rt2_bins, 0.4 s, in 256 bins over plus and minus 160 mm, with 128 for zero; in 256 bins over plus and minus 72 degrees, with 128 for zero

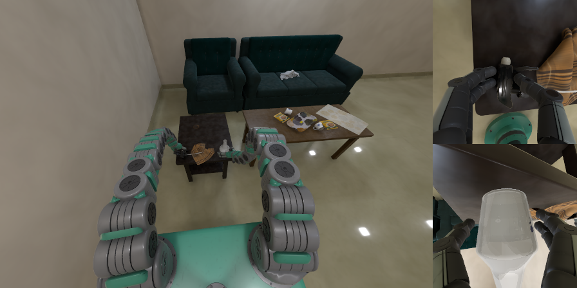R 793 -163 43, 74 37 -56, -45 90 1, 105, tips 0 -62 146, 12 60 147, -12 60 147. L 829 212 28, 17 -21 -96, 1 -98 21, 30, tips 0 24 145, 12 -23 147, -12 -23 147. Camera 27 -8 1038, 65 -7 -76, -11 -99 0

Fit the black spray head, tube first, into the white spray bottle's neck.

0 134 131 123 128 128 128 42 128 128 128 128 128 128 128 128 128 129 127 125 128 128 128 194 128 128 128 128 128 128 128 128 128
